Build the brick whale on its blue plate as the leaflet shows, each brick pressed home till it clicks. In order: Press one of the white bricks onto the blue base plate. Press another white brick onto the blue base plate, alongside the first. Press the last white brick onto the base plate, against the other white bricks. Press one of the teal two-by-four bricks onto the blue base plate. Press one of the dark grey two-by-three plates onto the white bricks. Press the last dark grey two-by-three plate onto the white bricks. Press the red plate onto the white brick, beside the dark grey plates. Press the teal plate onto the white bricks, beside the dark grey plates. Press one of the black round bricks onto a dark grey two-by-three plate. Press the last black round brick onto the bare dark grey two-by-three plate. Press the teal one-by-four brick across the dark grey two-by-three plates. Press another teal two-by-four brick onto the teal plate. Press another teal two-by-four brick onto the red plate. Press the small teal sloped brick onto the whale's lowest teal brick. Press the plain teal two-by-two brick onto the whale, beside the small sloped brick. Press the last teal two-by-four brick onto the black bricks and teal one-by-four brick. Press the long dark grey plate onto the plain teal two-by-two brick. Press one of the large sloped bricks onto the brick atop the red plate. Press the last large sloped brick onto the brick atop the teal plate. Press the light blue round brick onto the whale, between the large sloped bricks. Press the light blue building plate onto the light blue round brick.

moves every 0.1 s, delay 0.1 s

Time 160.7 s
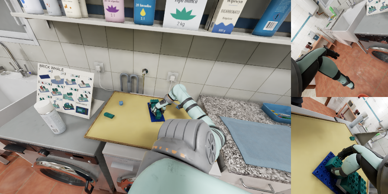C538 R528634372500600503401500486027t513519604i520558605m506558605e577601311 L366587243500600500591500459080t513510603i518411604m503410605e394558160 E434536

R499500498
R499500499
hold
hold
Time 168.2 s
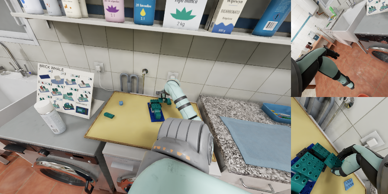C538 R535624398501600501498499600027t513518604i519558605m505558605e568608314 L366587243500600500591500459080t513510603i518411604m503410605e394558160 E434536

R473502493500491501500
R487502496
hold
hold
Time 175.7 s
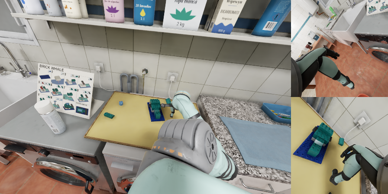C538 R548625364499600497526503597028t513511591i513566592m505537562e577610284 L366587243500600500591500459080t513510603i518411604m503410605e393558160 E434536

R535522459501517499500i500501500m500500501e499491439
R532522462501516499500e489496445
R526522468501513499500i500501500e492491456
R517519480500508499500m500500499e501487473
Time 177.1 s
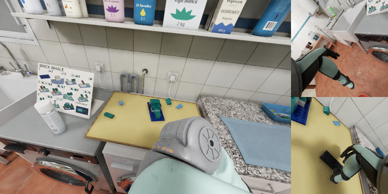C538 R567641340501600500557499582025t513513591i513566591m505537562e576604250 L366587243500600500591500459080t513510603i518411604m503410605e394558160 E434536

hold
hold
R501507500499500501500e504496501
R501514500e507493502
R501512500500501501500e505495501
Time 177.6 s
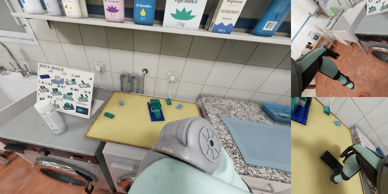C538 R567642341500600500556500583025t513513591i513566591m505537562e577604251 L366587243500600500591500459080t513510603i518411604m503410605e394558160 E434536

R500507500
R500503500
hold
hold
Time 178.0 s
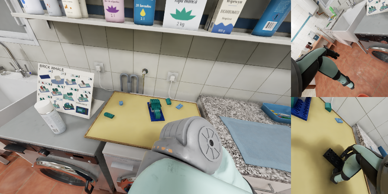C538 R567646341500600500557500582025t513513591i513566591m505537562e578603251 L366587243500600500591500459080t513510603i518411604m503410605e394558161 E434536

hold
Rt501504500i501495501
hold
hold
Rt500502500i500495500
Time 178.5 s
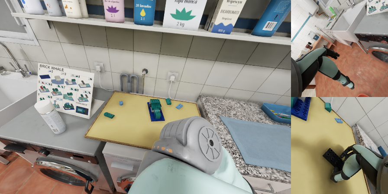C538 R567646341500600500557500582022t514516591i514565591m505537562e578603251 L366587243500600500591500459080t513510603i518411604m503410605e394558160 E434536

Ri500495500
Rt500502500
Ri500495501
Rt501503500
Ri501495501
Rt501503500i501495500
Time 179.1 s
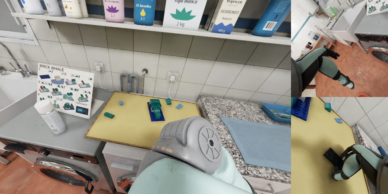C538 R567646341500600500557500582018t514519591i514562592m505537562e578603251 L366587243500600500591500459080t513510603i518411604m503410605e394558160 E434536

Rt499499499i500498499
Rt500502499i501496499m500500498
R500499499m500500497
R500495499
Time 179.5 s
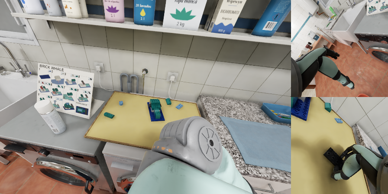C538 R567646341500600500557500582017t514519590i514561591m505537562e578603251 L366587243500600500591500459080t513510603i518411604m503410605e394558160 E434536

R500490499t500503499i500496499m500500497
R500488499i500496499
R497487503500498500500m500500497
R490485509500494500500t500504499
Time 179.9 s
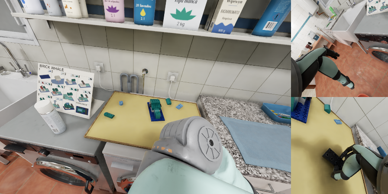C538 R567643341499600500557501582016t514519590i514560591m505537558e579602251 L366587243500600500591500459080t513510603i518411604m503410605e394558160 E434536

R480482517500489500500m500500497
R469478525500483500500
R462476531500479500500
R460476533500478500500
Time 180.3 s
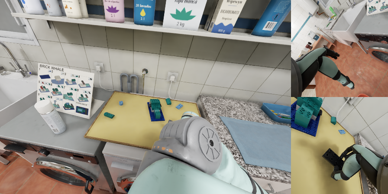C538 R558636348500600500543500590016t514519591i514559591m505537555e583601262 L366587243500600500591500459080t513510603i518411604m503410605e394558161 E434536

R460476533500478501500
R460477532500478501500
R461486531500479500500
R465501528501481501500
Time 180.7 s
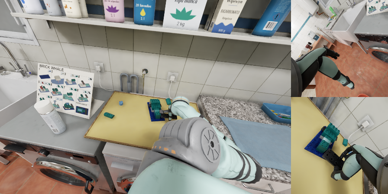C538 R541626362500600499511501599016t514519591i514559591m505537554e587598286 L366587243500600500591500459080t513510603i518411604m503410605e394558160 E434536

R473511521501485501500
R484514512501491501500
R493511504
R499505500500499500500
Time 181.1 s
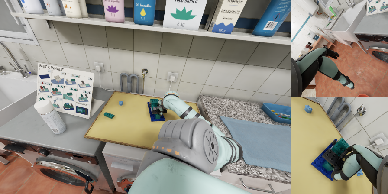C538 R529629372500600499489501599016t514519591i514559591m505537554e583600297 L366587243500600500591500459080t513510603i518411604m503410605e394558160 E434536

hold
hold
hold
R501501500497500502500
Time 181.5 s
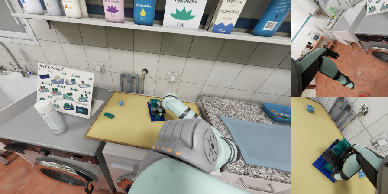C538 R528631373500600499488501599016t514519591i514559591m505537554e582601298 L366587243500600500591500459080t513510603i518411604m503410605e394558160 E434536

R501502501494501503500
R501502502492501503500
R501502502492501503500
R501502501495500502500
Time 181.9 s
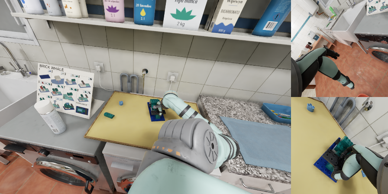C538 R528633373496599489488510599016t514519591i514559591m505537554e582600300 L366587243500600500591500459080t513510603i518411604m503410605e394558160 E434536

R501502500
R501501500
R502500500
hold
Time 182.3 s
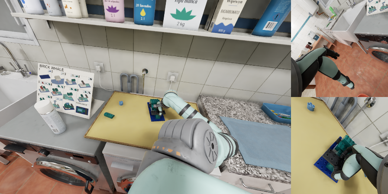C538 R528634374495599487488513598016t514519590i514559591m505537554e582599302 L366587243500600500591500459080t513510603i518411604m503410605e394558160 E434536

hold
hold
R501498501t500502500i500498500
Rt499500500i500500501
R501498500t500499500i500501500
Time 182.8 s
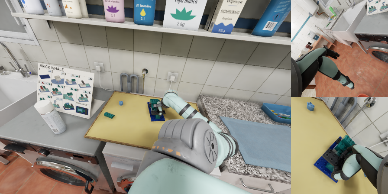C538 R528634374495599486488513598016t514519591i514559591m505537554e582599302 L366587243500600500591500459080t513510603i518411604m503410605e394558160 E434536

Rt500498500i500502500
Rt500497500i500503499
R501497498t499496500i499505500m500500501
R501492498t499496500m500500504
R501488496501500500500i499503500m500500505
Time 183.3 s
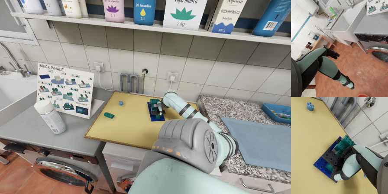C538 R528633374495599487488513598021t514516591i514562591m505537555e582599302 L366587243500600500591500459080t513510603i518411604m503410605e394558160 E434536

R501491485504500497500m500500505
R501496476506500495500i500501500m500500504
R501500481505500497500m500500503
R501504491502500499500
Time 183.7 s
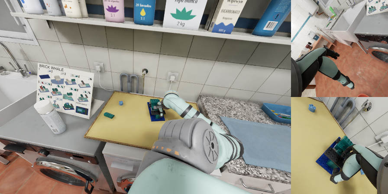C538 R529631369499600492489508599025t513513591i513565591m505536560e585598298 L366587243500600500591500459080t513510603i518411604m503410605e394558160 E434536

R501509497
R500512499
R500511499
R500511498
